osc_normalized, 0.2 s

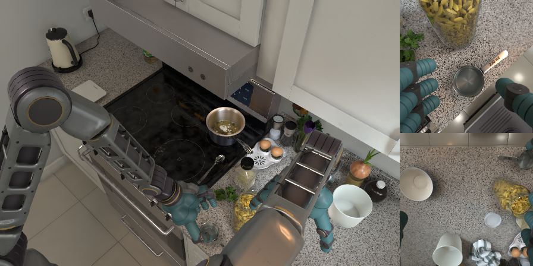R 691 -303 372, 0 0 -100, 0 100 0, 202, tips 0 -119 232, 37 116 235, 0 116 235, -37 116 235. L 594 -37 132, 35 -32 -88, -68 -74 0, 100, tips 0 66 232, 37 -63 235, 0 -63 235, -37 -63 235. Camera 161 -433 1359, 46 44 -77, 68 -73 -1

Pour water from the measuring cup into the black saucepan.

[0.000, -0.001, 0.000, 0.000, 0.000, 0.000, -1.00, 0.000, 0.000, 0.000, 0.000, 0.000, 0.000, 0.000, 0.000, 0.000, 0.000, 0.000, 0.000, -0.007, -0.019, -0.107, 0.000, 0.000, 0.000, -0.03, 0.000, 0.000, 0.000, 0.000, 0.000, 0.000, 0.000, 0.000, 0.000, 0.000, 0.000, 0.000]
